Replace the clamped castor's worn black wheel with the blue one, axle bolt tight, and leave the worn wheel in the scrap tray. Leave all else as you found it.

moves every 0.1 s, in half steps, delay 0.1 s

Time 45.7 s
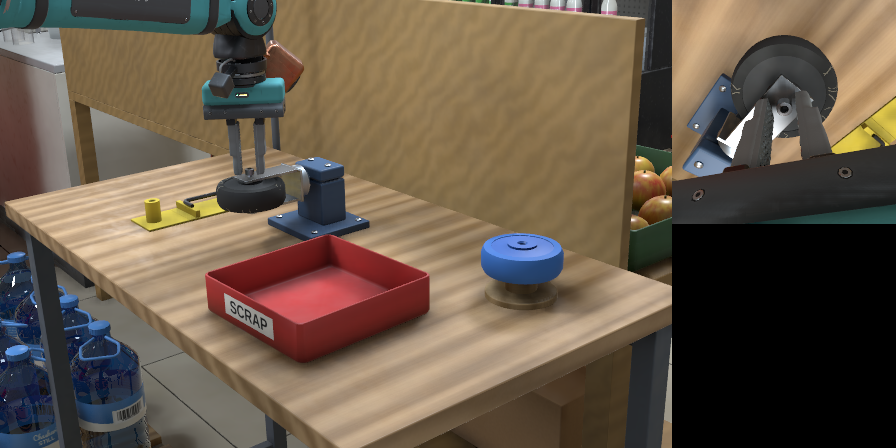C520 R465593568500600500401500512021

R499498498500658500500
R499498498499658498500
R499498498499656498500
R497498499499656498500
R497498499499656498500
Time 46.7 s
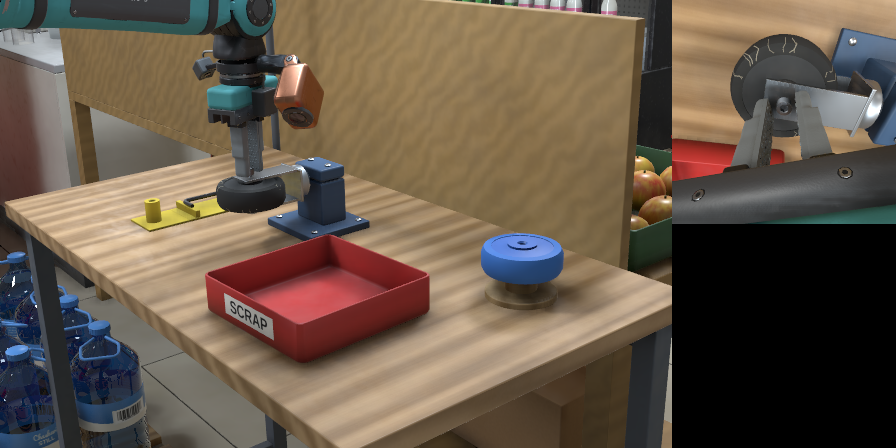C520 R465593568500600500558500581021

R499498498500658500500
R498498496500658500500
R497498499500654500500
R497498499500642500500
R497498499500620500500
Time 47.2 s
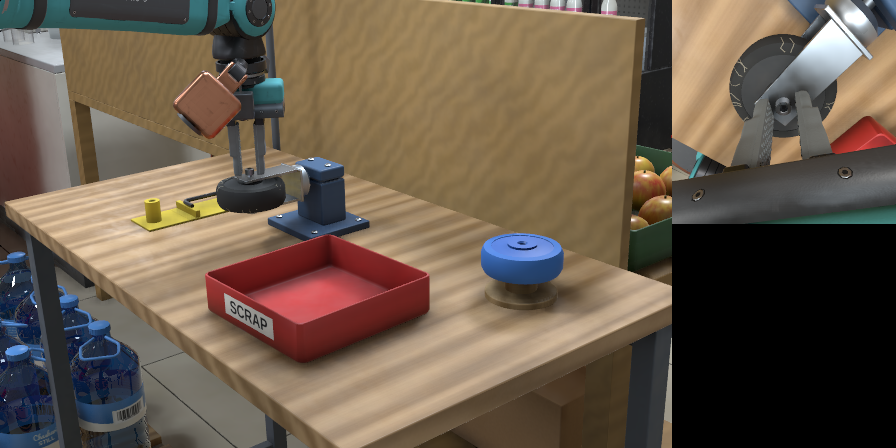C520 R465593568501600500600499491021

R499498498501582502500
R498498496501546502500
hold
R499496498500506500479
hold
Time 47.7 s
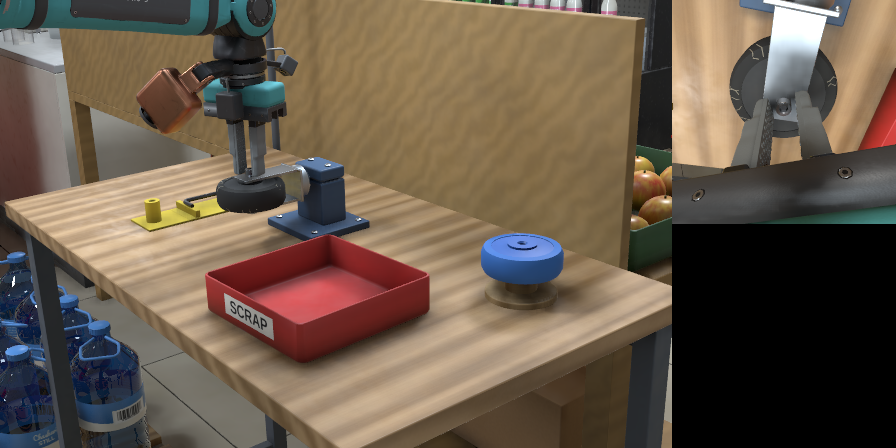C520 R465593568500600500586500449019

R499496498
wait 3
R499496498500470500500
R499496498500438500500
R499496498500398500500
R499496498500372500500
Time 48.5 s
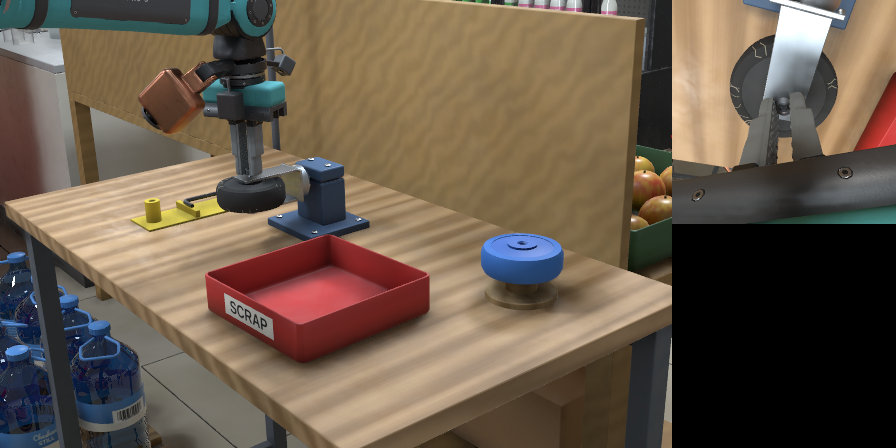C520 R465593568500600500591500458012

R499496498500354500500
R499496498500348500500
R499496498500344500500
R499496498500344500500
R499496498500342500500
